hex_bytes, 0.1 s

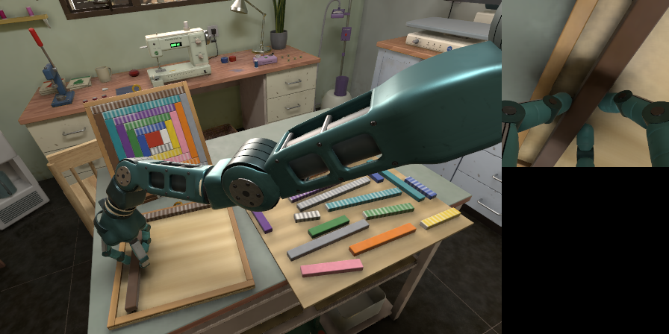R -310 550 393, 1 100 -3, 97 0 26, 31, tips 0 -24 152, 20 12 152, -20 12 151. Base. Camera 583, -4 60 80, 100 7 0

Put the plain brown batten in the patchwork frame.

7FA8048197F883C800E458007E8805800800800800800800800800800
